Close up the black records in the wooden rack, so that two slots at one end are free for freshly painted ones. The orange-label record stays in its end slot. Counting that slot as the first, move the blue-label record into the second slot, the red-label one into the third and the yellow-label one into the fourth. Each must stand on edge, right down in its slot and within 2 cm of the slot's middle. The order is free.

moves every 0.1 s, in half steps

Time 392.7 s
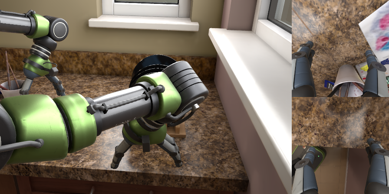C525 R503604386506594533599492507126t500425646i512574647m488574647e451539314 L417604463500600500439500421126t500575645i512426647m488426647e378518413

R498498498t500501500i500499500m500499500 L498498498
R494492501499502494500t500509500i500491500m500491500
R488480502497508486500t500512500i500488500m500488500
R481468506498512478500t500511500i500489500m500489500
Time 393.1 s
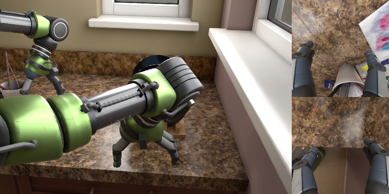C525 R502602386511594532599487504112t500435646i512564647m488564647e449540313 L417604464500600500439500421126t500575645i512426647m488426647e379517413

R475458509497518474500t500510499i500490499m500490499
R470454512496520472500t500511500i500489500m500489500
R470450514497524474500t500511500i500489500m500489500
R471448516499526476500t500512500i500488500m500488500
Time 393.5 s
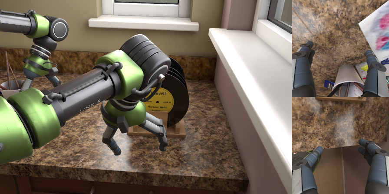C525 R498594388530592527595471492087t500447646i512551647m488551647e440542309 L417604464500600500439500421126t500575645i512426647m488426647e379517413

R471446518502528477500t500511500i500489500m500489500
R471446520504528477500t500511500i500489500m500489500
R474446524504528479500t500511500i500488500m500488500
R475448526507530482500t500512500i500488500m500488500
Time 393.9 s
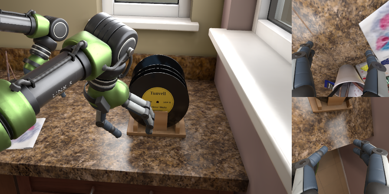C525 R494585392546586521588459476061t500460646i512538647m488538647e435544306 L417604464500600500439500421126t500575645i512426647m488426647e379517413

R477450527507530486500t500512500i500488500m500488500
R477452527510530488500t500512500i500488500m500488500
R480452531512530487500t500513500i500488500m500488500
R480452533514532489500t500513500i500487500m500487500
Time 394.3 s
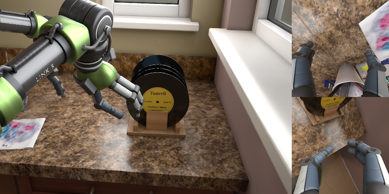C525 R491578397555582517580455460036t500473646i512526647m488526647e433544307 L417604464500600500439500421126t500575645i512426647m488426647e379517413

R482454534515532491500t500513500i500487500m500487500
R485456536515530493500t500505499i500496499m500496499
R487458537515530495500t500513494i500489496m500489496
R490460541518530496500t500505499i500496499m500496499
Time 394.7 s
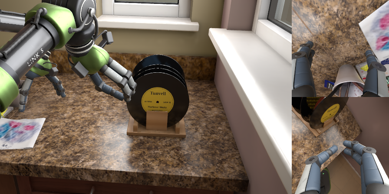C525 R488569404562577512567456440009t500488643i512513645m488513645e433543310 L417604464500600500439500421126t500575645i512426647m488426647e379517413

R492462542518532498500t500512496i500490497m500490497
R495466544518532498500t500515493i500487495m500487495
R495466544518532500500t500499501i500500501m500500501
R497468545518530500500t500490504i500506503m500506503
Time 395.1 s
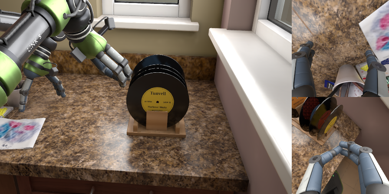C525 R488563412565576508553463424000t500495641i512507644m488507644e434542316 L417604464500600500439500421126t500575645i512426647m488426647e379517413

R497470547519530502500t500489505
R502474549519530502500
R502476551517532503500
R504478550517532505500
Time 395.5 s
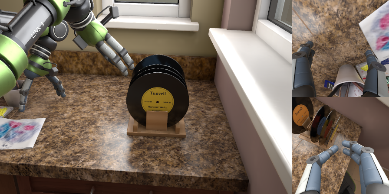C525 R488559421565576503538472412009t500486645i512513646m488513646e435539324 L417604464500600500439500421126t500575645i512426647m488426647e379517413

R506478552519530504500
R508482551519530504500
R508484551519530504500
R511486553518530507500
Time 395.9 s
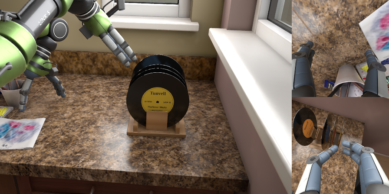C525 R490556431563578500521483404010t500486645i512513646m488513646e436536332 L417604464500600500439500421126t500575645i512426647m488426647e379517413

R513486555520530506500
R513488556520530506500
R513490556520530506500
R515492552518526507500
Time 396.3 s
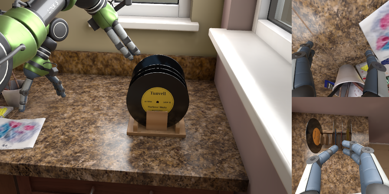C525 R492555439560580498505493400010t500486645i512513646m488513646e438530342 L417604464500600500439500421126t500575645i512426647m488426647e379517413

R513494542513522505500
R507496527509514504500
R504496511
R500498502
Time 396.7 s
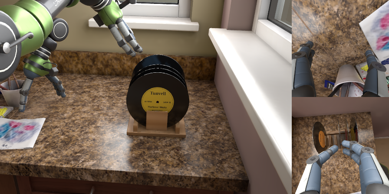C525 R494554446557582497495500400010t500486645i512513646m488513646e440526348 L417604464500600500439500421126t500575645i512426647m488426647e379518413

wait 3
R500498498
R499498496
hold
hold
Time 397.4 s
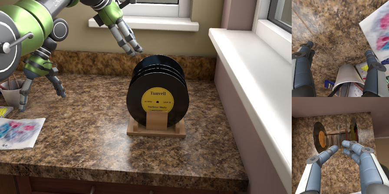C525 R494554446557582497495500400010t500486645i512513646m488513646e440526348 L417604464500600500439500421126t500575645i512426647m488426647e379518413

hold
R501514496
R501532496
R505552497
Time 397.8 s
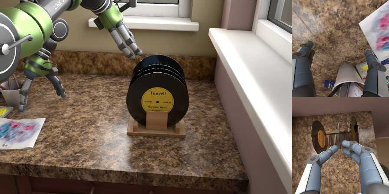C525 R494557446557582497495500400010t500486645i512513646m488513646e440527347 L417604464500600500439500421126t500575645i512426647m488426647e379518413

R508562498
R514558497
R518546496
R520532496
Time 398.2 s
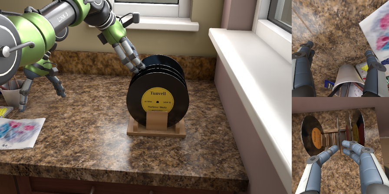C525 R497567446557582497495500400010t500486645i512513646m488513646e440527346 L417604464500600500439500421126t500575645i512426647m488426647e379518413

R518522496
R509512496
R504504497
hold
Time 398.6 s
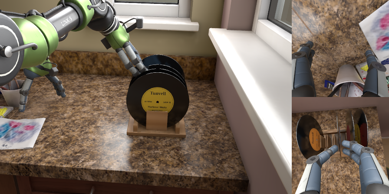C525 R499570445557582497495500400010t500486645i512513646m488513646e441527346 L417604464500600500439500421126t500575645i512426647m488426647e379518413

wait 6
Rt500504500i500496500m500496500
hold
Rt500504500i500495500m500495500
Rt500504500i500495500m500495500
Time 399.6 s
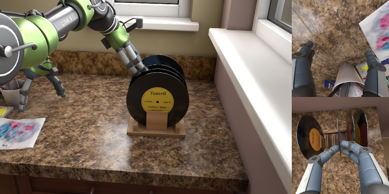C525 R499570445557582497495500400003t500490645i512509646m488509646e441527346 L417604464500600500439500421126t500575645i512426647m488426647e379518413

Rt500504500i500495500m500495500
Rt500502500
Rt500508496i500494497m500494497
Rt500518490i500487493m500487493
Rt500525484i500482489m500481489
Rt500523486m500482490
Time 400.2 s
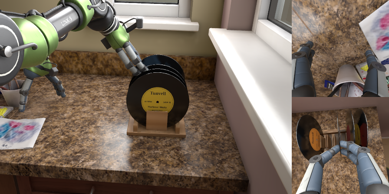C525 R499570445557582497495500400000t500493644i512506646m488506646e441527346 L417604464500600500439500421126t500575645i512426647m488426647e379518413

R498486498498502498500i500481490m500481490
R492468500490506500500
R486446501484512499500
R480430502476516501500
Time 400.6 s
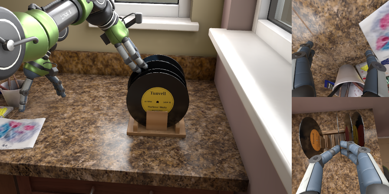C525 R498565446557582491492495400000t500493644i512506646m488506646e441525349 L417604464500600500439500421126t500575645i512426647m488426647e379518413

R480420504478514500500
R480416504488508500500
R482428514498502500500
R490446531 L499496494
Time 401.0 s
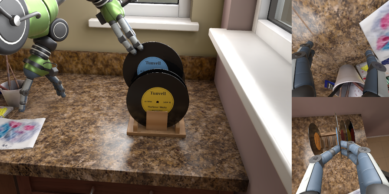C525 R494552447556581481486486402000t500493644i512506646m488506646e440519357 L417604464500600500439500421126t500575645i512426647m488426647e379518413

R498468553502498500500
R507488574502498500500
R511506573
R511518555
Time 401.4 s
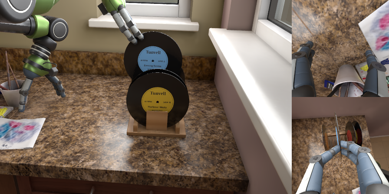C525 R495549458556581481487487402000t500493644i512506646m488506646e442507367 L417604463500600500439500421126t500575645i512426647m488426647e378518413

R508520531
hold
hold
hold
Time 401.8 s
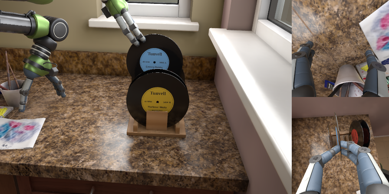C525 R496552463556581481487487402000t500493644i512506646m488506646e443502371 L417604464500600500439500421126t500575645i512426647m488426647e378518413

hold
hold
R502502498
R503504495
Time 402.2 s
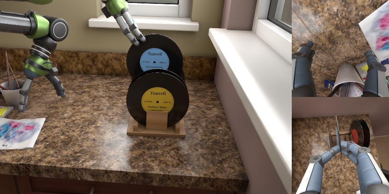C525 R496552463556581482487487402000t500493644i512506646m488506646e443502371 L417604464500600500439500421126t500575645i512426647m488426647e378518413

R505508493
R504510491
R503512493
R503512493
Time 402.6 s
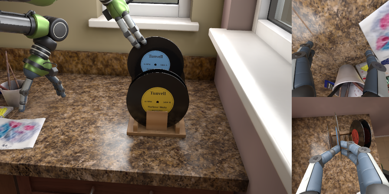C525 R497554462556581482487487402000t500493644i512506646m488506646e443502370 L417604464500600500439500421126t500575645i512426647m488426647e378518413

R501510496
R501510496
R499510496
hold
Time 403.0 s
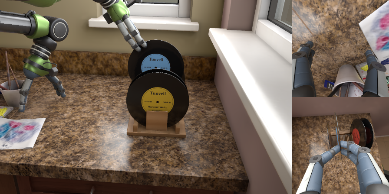C525 R497556462556581482487487402000t500493644i512506646m488506646e444501371 L417604464500600500439500421126t500575645i512426647m488426647e378518413

hold
Rt500521488
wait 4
R501498494
hold
hold
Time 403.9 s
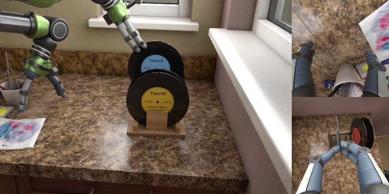C525 R497557462556581482487487402000t500493644i512506646m488506646e444501370 L417604464500600500439500421126t500575645i512426647m488426647e378518413

hold
R503516493506496501500
R506534491512494500500
R510552490516490499500
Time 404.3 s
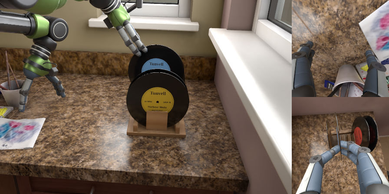C525 R498561462556581486489491401000t500493644i512506646m488506646e444504368 L417604464500600500439500421126t500575645i512426647m488426647e378518413

R510556490518488498500
R509548492516490499500
R505536493512492500500
R503518495
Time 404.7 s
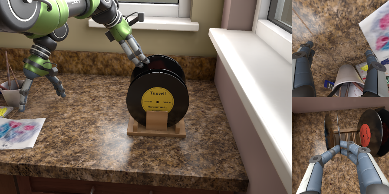C525 R499569461557582496495499400000t500493644i512506646m488506646e444512363 L417604463500600500439500421126t500575645i512426647m488426647e378518413

Ri500480489m500480489
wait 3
R499496496t500511495i500490495m500490495
Rt500501500i500499500m500499500
R497494496t500499500i500501500m500501500
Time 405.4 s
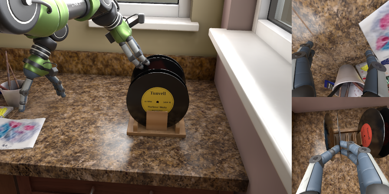C525 R500569461557582497495500400000t500492645i512506646m488506646e444512362 L417604464500600500439500421126t500575645i512426647m488426647e378518413

R495492497t500498500i500503500m500503500
R487480496t500497499i500503499m500503499
R476468495
R471460487i500502500m500502500
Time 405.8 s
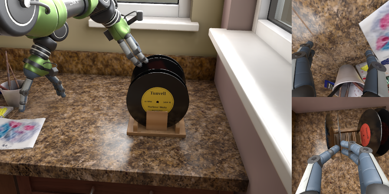C525 R498567461558582497495500400003t500489644i512509646m488509646e443514361 L417604464500600500439500421126t500575645i512426647m488426647e378518413

R470460473t500499501i500503501m500503501
R477470447t500498501m500503501
R485480424
R493492402
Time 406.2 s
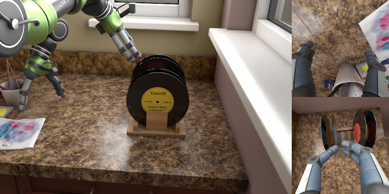C525 R493562455558582498496500400008t500487645i512512646m488512646e440522354 L417604464500600500439500421126t500575645i512426647m488426647e378518413

R497498394i500501500
R502506410t500499500
R505512436
R505510464
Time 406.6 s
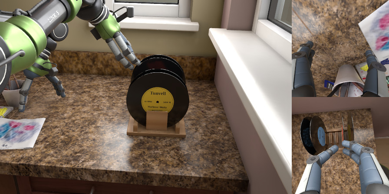C525 R493562439557582498496501400009t500486645i512513646m488512646e438532340 L417604463500600500439500421126t500575645i512426647m488426647e378518413

hold
hold
hold
hold
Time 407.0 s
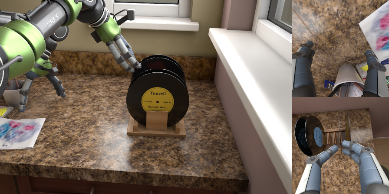C525 R493563437558582498495500400009t500486645i512513646m488512646e438532339 L417604464500600500439500421126t500575645i512426647m488426647e379518413

hold
hold
R507508496
R516520497
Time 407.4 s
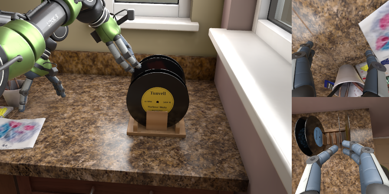C525 R494563437558582497495500400009t500486645i512513646m488512646e438532339 L417604463500600500439500421126t500575645i512426647m488426647e378518413

R520528498
R520526498
R516522497
R514518497
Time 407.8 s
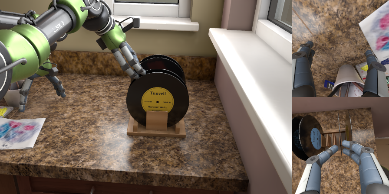C525 R497568437558582497495500400009t500486645i512513646m488512646e439532338 L417604464500600500439500421126t500575645i512426647m488426647e378518413

hold
R504504497
hold
Rm500501500
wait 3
R500500498
hold
hold
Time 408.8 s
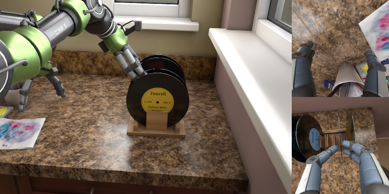C525 R498570437558582497495500400010t500486645i512513646m488513646e439532339 L417604464500600500439500421126t500575645i512426647m488426647e378518413

Rt500503500i500496500m500497500
Rt500504500m500496500
Ri500495500m500496500
Rt500504500i500495500m500495500
R500498498t500504500i500495500m500495500
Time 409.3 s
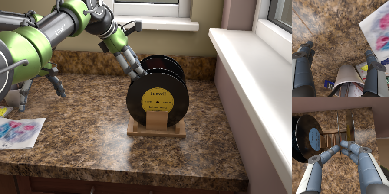C525 R498570437558582497495500400001t500490645i512508647m488509646e439532339 L417604464500600500439500421126t500575645i512426647m488426647e378518413

Rt500504500
Rt500504498i500496498m500497498
Rt500513492i500489494m500490494
Rt500522486i500483490m500483490
Rt500523486i500482490m500482491
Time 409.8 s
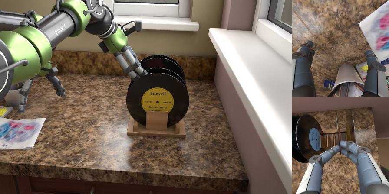C525 R498570437558582497495500400000t500493644i512506646m488506645e439532339 L417604464500600500439500421126t500575645i512426647m488426647e378518413

R500494498498500500500t500522487
R496478499494504501500
R490458500486510501500
R484438501480516500500
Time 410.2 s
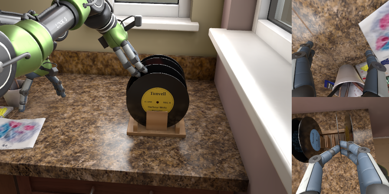C525 R497566437557582491492495400000t500493644i512506646m488506645e440531341 L417604463500600500439500421126t500575645i512426647m488426647e378518413

R480426504476518501500
R478420504
R479420508
R486436521500500500500
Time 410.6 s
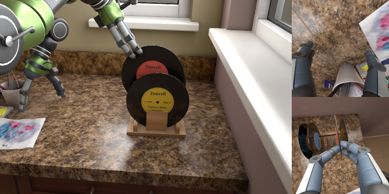C525 R494553439556581480486486402000t500493643i512506646m488506646e440525350 L417604464500600500439500421126t500575645i512426647m488426647e378518413

R494454540502498500500
R502478563
R509496576
R511514567
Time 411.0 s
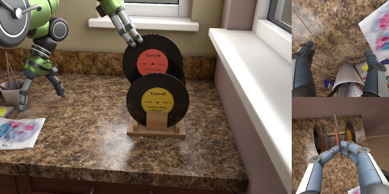C525 R495549450556581481486486402000t500493643i512506646m488506646e441517359 L417604463500600500439500421126t500575645i512426647m488426647e378518413

R511522545
R506518519t500520488i500482490
hold
hold
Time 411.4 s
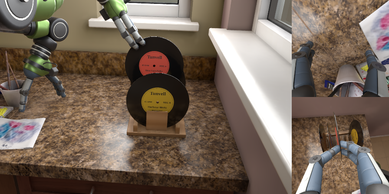C525 R496552455556581481486486402000t500493643i512506646m488506646e442511363 L417604464500600500439500421126t500575645i512426647m488426647e378518413

hold
R502498498502500500500
hold
hold
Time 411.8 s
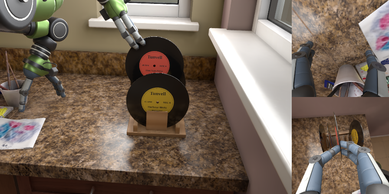C525 R496552455556581482486487402000t500493643i512506646m488506646e442512363 L417604464500600500439500421126t500575645i512426647m488426647e378518413

hold
R501502496
R504506497
R505510497
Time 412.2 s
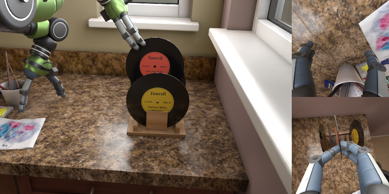C525 R496553455556581482486487402000t500493643i512506646m488506646e442512363 L417604464500600500439500421126t500575645i512426647m488426647e378518413

R504510497
R504512497
R502512498
R501512496
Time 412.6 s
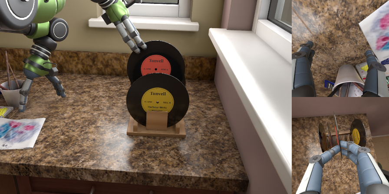C525 R497555455556581482486487402000t500493643i512506646m488506646e443511363 L417604464500600500439500421126t500575645i512426647m488426647e378518413

R499510496
R499498496
R501496496t500519489i500481490m500482490
hold
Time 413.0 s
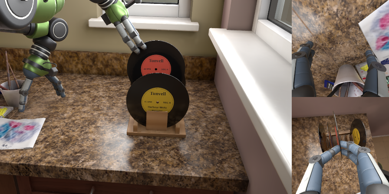C525 R497555455556581482486487402000t500493643i512505645m488506646e443511363 L417604464500600500439500421126t500575645i512426647m488426647e378518413

hold
hold
hold
R497490495
R499484494
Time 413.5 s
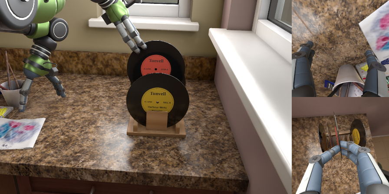C525 R497555455556581482486487402000t500493643i512505646m488506645e443511363 L417604464500600500439500421126t500575645i512426647m488426647e378518413

R499484494
R500488492
hold
hold
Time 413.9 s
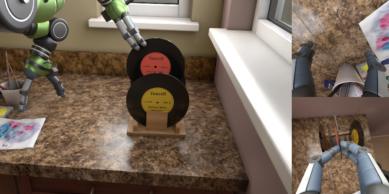C525 R497553454556581482486487402000t500493643i512505646m488506645e442512363 L417604464500600500439500421126t500575645i512426647m488426647e378518413

hold
hold
R499500496
R499504496
R499510496
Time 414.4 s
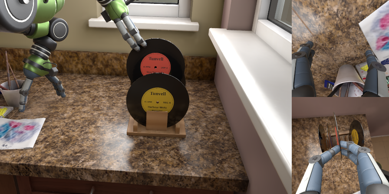C525 R497554454556581482486487402000t500493643i512505646m488506645e442512363 L417604464500600500439500421126t500575645i512426647m488426647e378518413

R499512496
R499512496
R499510496
hold
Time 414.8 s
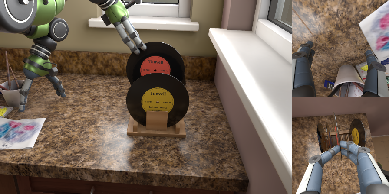C525 R497556454556581482486487402000t500493643i512505646m488506645e442512362 L417604464500600500439500421126t500575645i512426647m488426647e378518413

hold
hold
R503510495504496499500
R505524495508494498500
R507542493512490500500
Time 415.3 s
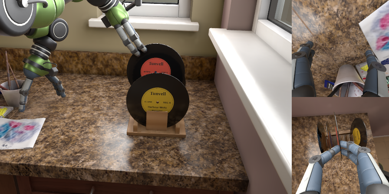C525 R497558454556581484488489401000t500493643i512505646m488506645e442514361 L417604464500600500439500421126t500575645i512426647m488426647e378518413

R509552494515490501500
R509550492515490501500
R507540495512492500500
R505528495510492498500
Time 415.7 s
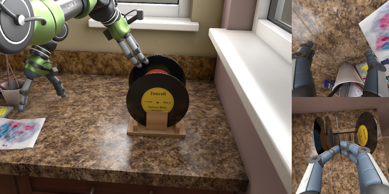C525 R499567454557582494493497400000t500493643i512505646m488506645e443519356 L417604464500600500439500421126t500575645i512426647m488426647e378518413

R504520497508494498500
R501512496
hold
hold
